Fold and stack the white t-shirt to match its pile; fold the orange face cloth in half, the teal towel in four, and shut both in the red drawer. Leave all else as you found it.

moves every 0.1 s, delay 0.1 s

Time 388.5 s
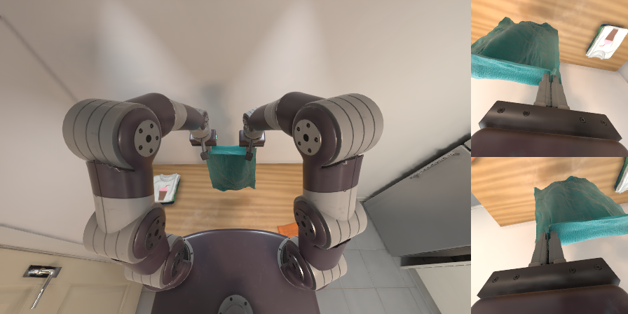C551 R520633364500595531400500498007e541540292 L475633363500595531400501498006e465540288 E500552

B493511499
hold
hold
hold
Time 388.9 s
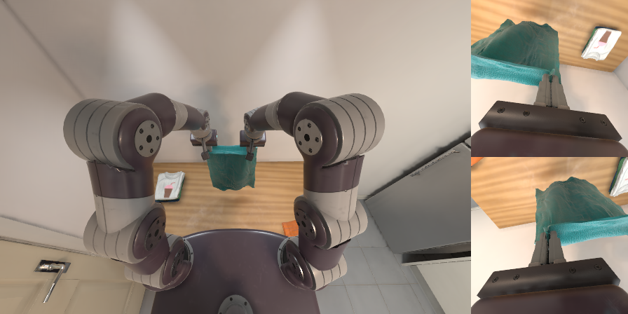C551 R521633364499595531400500498007e542540292 L475633363500595531400500498006e466540289 E500552

hold
hold
hold
hold
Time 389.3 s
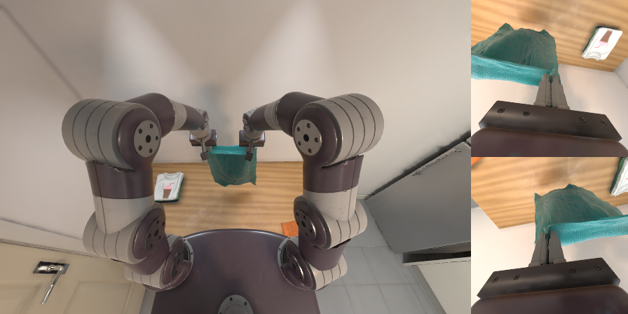C551 R520633363499595531400500498007e541539292 L474633363500595531400500498006e465539288 E500552

hold
hold
hold
hold
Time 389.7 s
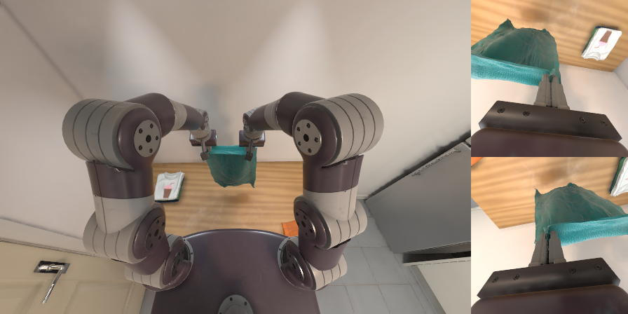C551 R520633364499595531400500498007e541540292 L474633363500595531400500498006e464540288 E500552

hold
hold
hold
R501501503 L501501504
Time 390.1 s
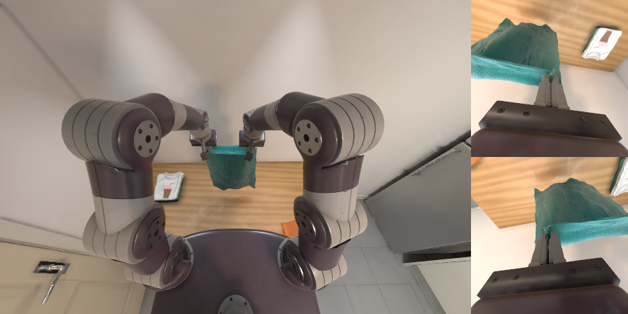C551 R520633364499595531400500498007e541539292 L474633363500595531400500498006e464540288 E500552

R502502509501500500500 L502502509501500500500
R502504515 L502504515
R502505519502500500500 L502506518502500500500
R503506520502500500500 L503506520
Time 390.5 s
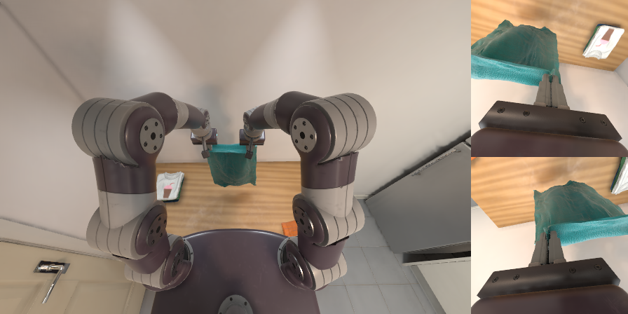C551 R520634368499595532400500498007e540542297 L475634368500595532400500498006e465542294 E500552

R503506519502500500500 L503505519502500500500
R503505519502500500500 L503505519503500500500
R503505519502500500500 L503505519
R503505519502500500500 L503505519502500500500
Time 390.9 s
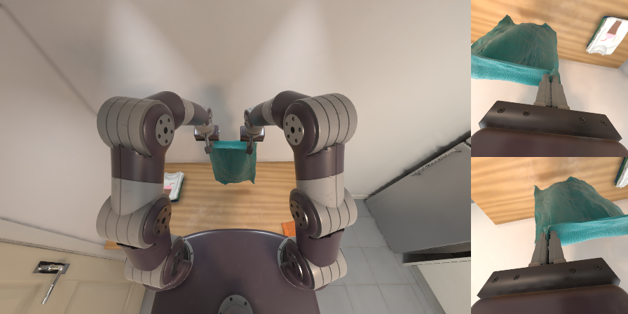C551 R521637377499594534400500498007e539546303 L476637376499594534400500498006e466546300 E500552

R503505520503500500500 L503505520502500500500
R502505520 L503506520502500500500
R502506520502500500500 L502506520502500500500
R503506519502500500500 L502505519503500500500
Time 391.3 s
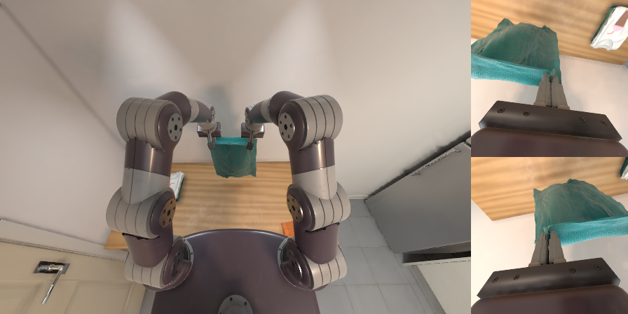C551 R522640386499593536400500498007e539550309 L477640385499593536400500498006e467551307 E500552

R503505519502500500500 L503505519
R503505519503500500500 L503505519502501500500
R503505520 L503506519502501500500
R503505520502500500500 L503506519502500500500
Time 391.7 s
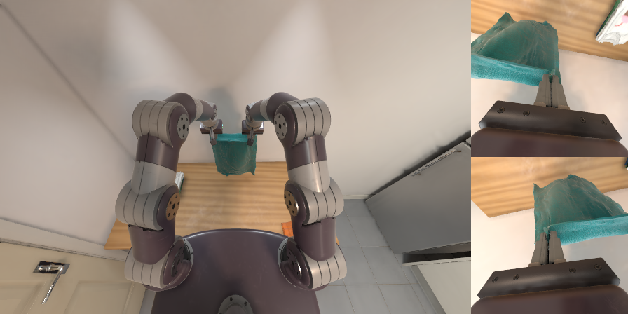C551 R523643395499592538400500499007e539556315 L477643394499593538400500499006e468556313 E500552

R502505520502500500500 L503506520502500500500
R503506519502500500500 L503505520503500500500
R503506519503500500500 L502505519
R503505519 L502505519502500500500
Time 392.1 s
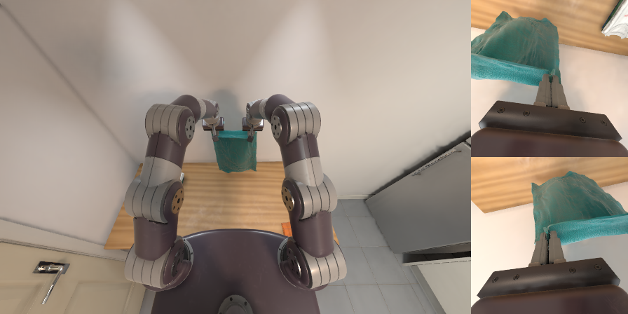C551 R524646404499592540400500499007e539562320 L478646403499591540400500498006e469563319 E500552

R502505520502500500500 L503506519502500500500
R502505520502500500500 L503506519502500500500
R503505519502500500500 L503505519502500500500
R503504516502500500500 L502504516502500500500
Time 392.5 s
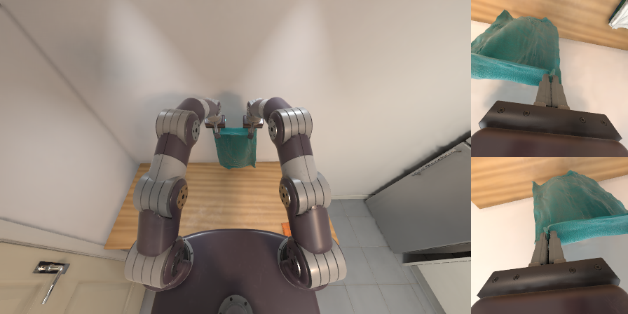C551 R525649414499591542400500499007e539570326 L479649413499591542400500498006e470571324 E500552

R502503511502500500500 L501503511502500500500
L501501504
R500499500
L500498498
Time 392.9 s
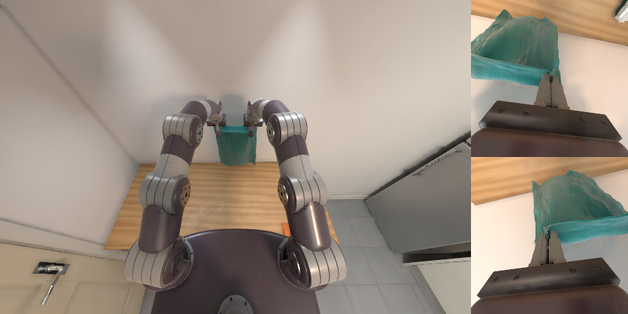C551 R525650417499590544400500499007e539572327 L480650416499590543400500498006e470574326 E500552

hold
hold
hold
hold
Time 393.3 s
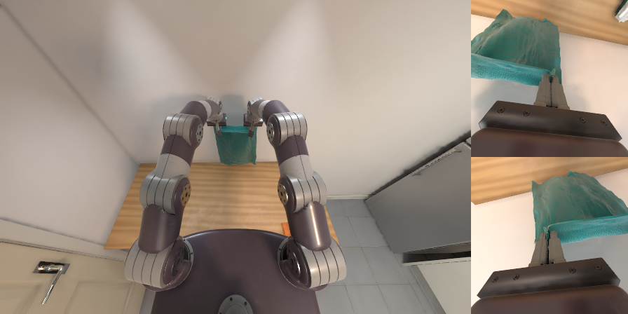C551 R525650417499590544400500499007e539573328 L480650416499590544400500498006e470574327 E500552

hold
hold
hold
hold
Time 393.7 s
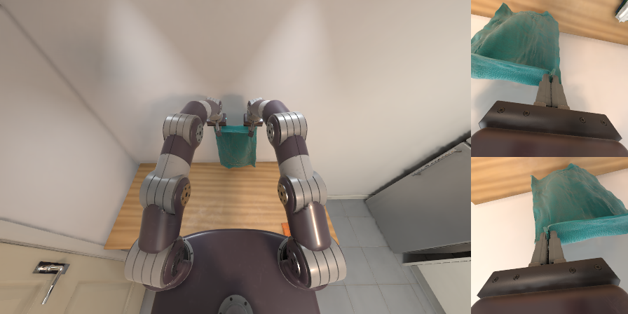C551 R525650417499590544400500499007e539573328 L480650416499590544400500498006e470574326 E500552

hold
hold
hold
hold
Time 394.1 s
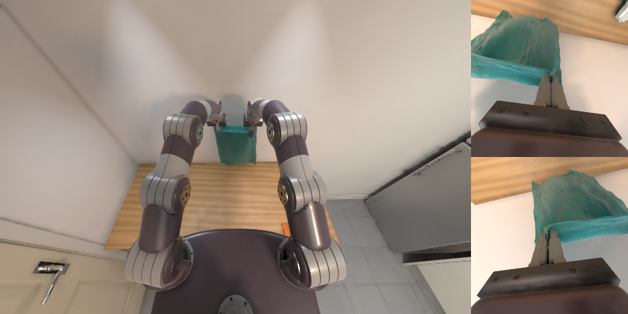C551 R525650417499590544400500499007e539573328 L480650416499590543400500498006e470574326 E500552

hold
hold
hold
hold
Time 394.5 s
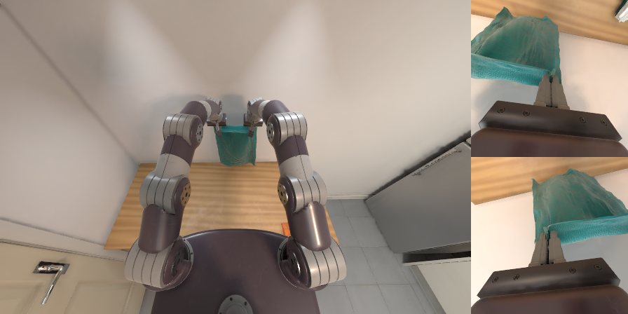C551 R525650417499590544400500499007e539573328 L480650416499590544400500498006e470574326 E500552

hold
hold
hold
hold
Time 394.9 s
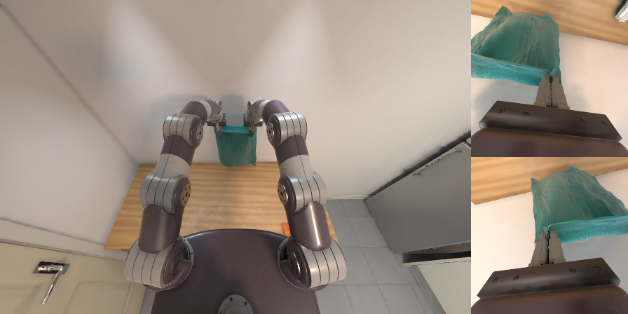C551 R525650417499590544400500499007e539573328 L480650416499590544400500498006e470574326 E500552

hold
hold
hold
hold
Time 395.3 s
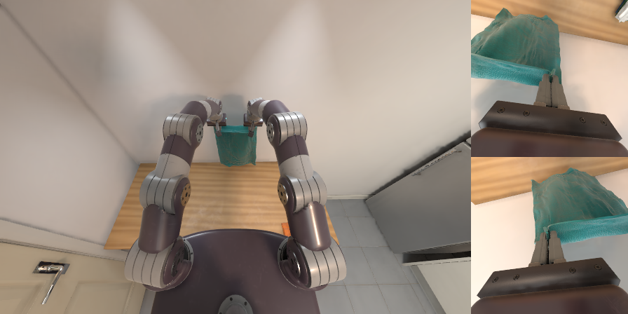C551 R525650417499590544400500499007e539573328 L480650416499590544400500498006e470574326 E500552

hold
hold
hold
hold
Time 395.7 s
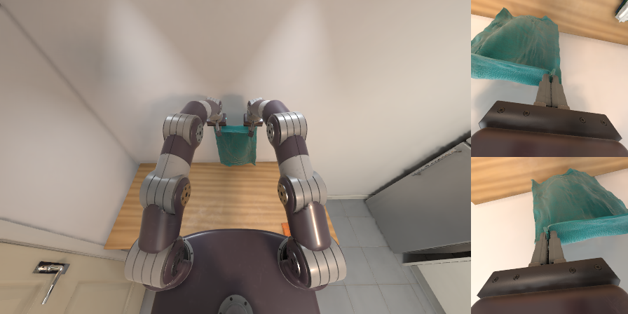C551 R525650417499590544400500499007e539573328 L480650416499590544400500498006e470574326 E500552

hold
hold
hold
hold
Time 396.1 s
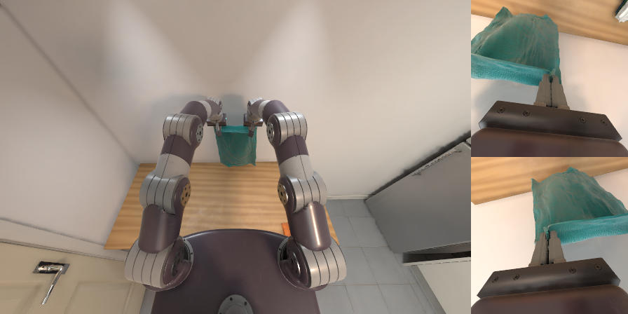C551 R525650417499590544400500499007e539573328 L480650416499590544400500498006e470574326 E500552

hold
hold
hold
hold
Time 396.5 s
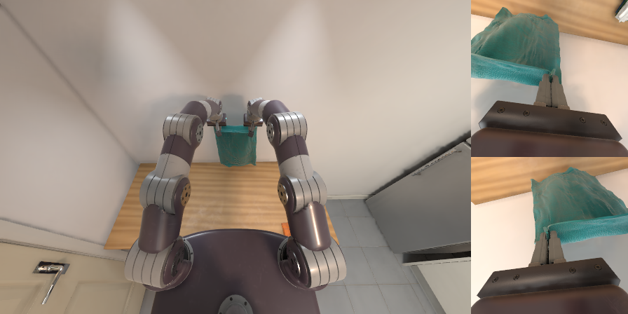C551 R525650417499590544400500499007e539573328 L480650416499590544400500498006e470574326 E500552

hold
hold
hold
hold
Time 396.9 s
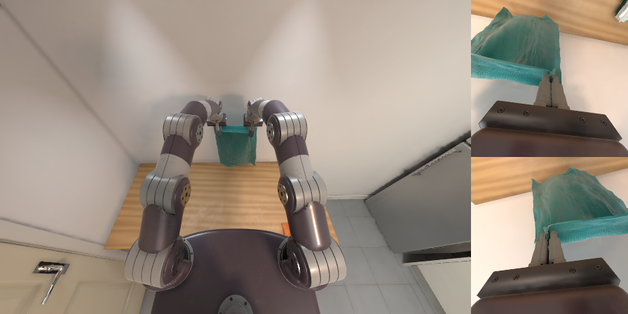C551 R525650417499590544400500499007e539573328 L480650416499590544400500498006e470574326 E500552

hold
hold
hold
hold
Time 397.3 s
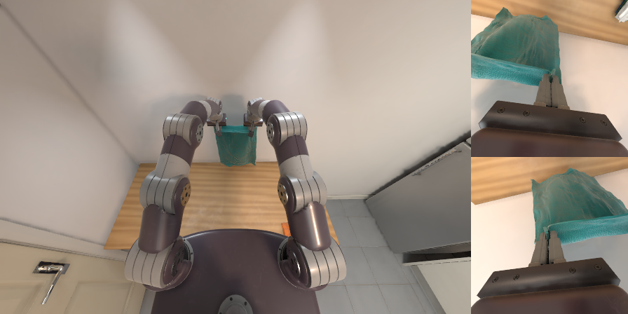C551 R525650417499590544400500499007e539573328 L480650416499590544400500498006e470574326 E500552

R500504498499500500500 L500505498
R499511497498500500500 L499511497499500500500
R499519496497500500500 L499518496497500500500
R499523495497500500500 L499522496496500500500
R499523493497499500500 L499524493496500500500
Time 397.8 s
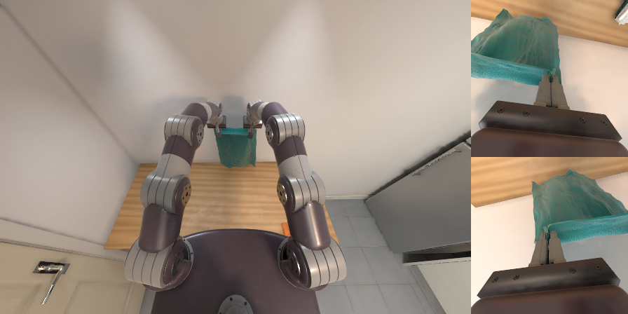C551 R525657416499592540400500499007e538577330 L480657416499592540400500498006e470578329 E500552

R499522489496499500500 L499522489496500500500
R500518483496500500500 L499519483496500500500
R500516478496500500500 L500515479496500500500
R500513476496500500500 L500513476496500500500
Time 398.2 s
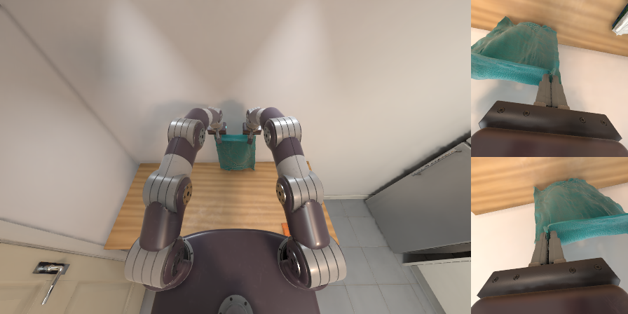C551 R525665411499594535400500498007e538578330 L479665411499594535400500498006e470579328 E500552

R500512476496500500500 L500512475496500500500
R501512476496500500500 L500513476496500500500
R501513477496500500500 L500513478496500500500
R500514478496500500500 L500514478496501500500
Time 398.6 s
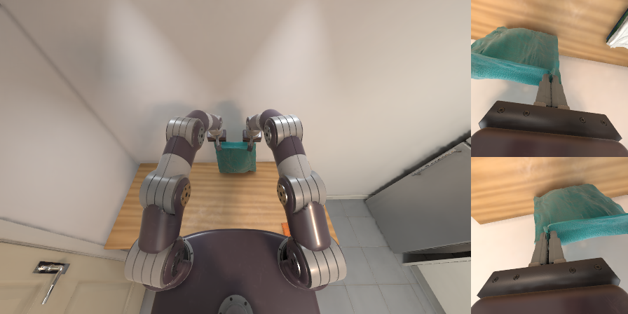C551 R525671402499595530400500498007e538576329 L480671402499595530400500498006e471577327 E500552

R500515478495500500500 L500514478496501500500
R500515478495500500500 L500516478495500500500
R500514479496500500500 L500515479496500500500
R500512482497500500500 L500512482497500500500
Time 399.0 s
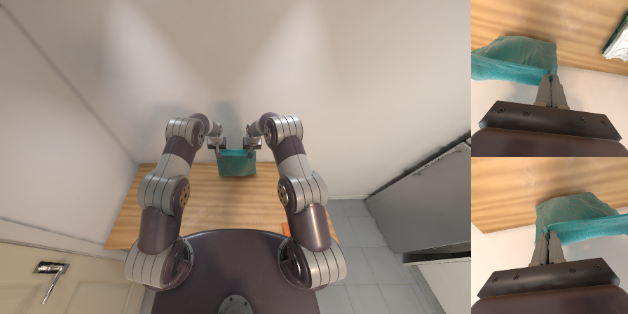C551 R525678394500597524400500498007e537576329 L480678393499597524400500499006e471577327 E500552

R500509486497500500500 L500508486498500500500
R500504492 L500504492
L500501497499500500500
R500500498
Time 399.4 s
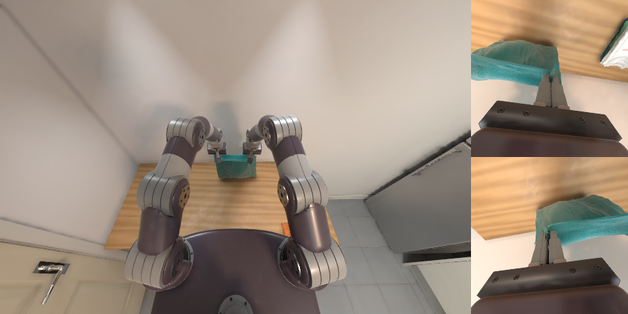C551 R525681390500598521400500498007e537576329 L480681389500598522400500499006e471577327 E500552

L499499499
hold
L500499498
hold
